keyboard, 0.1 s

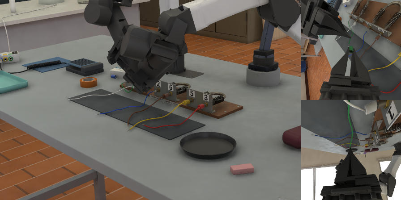R -64 396 1316, 38 72 -58, 82 2 57, 0. L -29 362 1250, -42 58 70, 68 71 -18, 11. Camera 1293, -1 33 94, 100 4 0

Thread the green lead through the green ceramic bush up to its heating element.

R> a5 f1 w1 i1 e3 L> x3
